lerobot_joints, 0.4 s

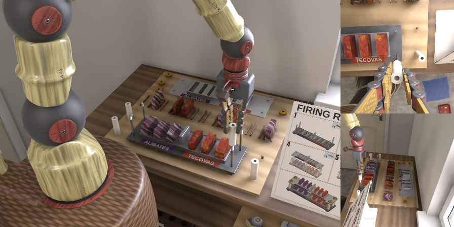R joints 34 8 39 102 0 31 -32, 427 -261 206, 0 0 -100, -4 -100 0, 19. Torso joints 324. Base. Camera -388 -516 956, 67 38 -63, 44 -90 -8
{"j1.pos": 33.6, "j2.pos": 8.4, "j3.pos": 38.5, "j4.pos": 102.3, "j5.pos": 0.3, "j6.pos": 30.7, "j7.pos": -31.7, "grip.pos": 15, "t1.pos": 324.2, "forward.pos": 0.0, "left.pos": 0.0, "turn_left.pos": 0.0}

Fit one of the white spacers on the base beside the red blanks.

{"j1.pos": 33.5, "j2.pos": 9.3, "j3.pos": 39.4, "j4.pos": 102.1, "j5.pos": 0.3, "j6.pos": 28.8, "j7.pos": -31.7, "grip.pos": 0, "t1.pos": 324.2, "forward.pos": 0.2, "left.pos": -0.1, "turn_left.pos": 0.0}
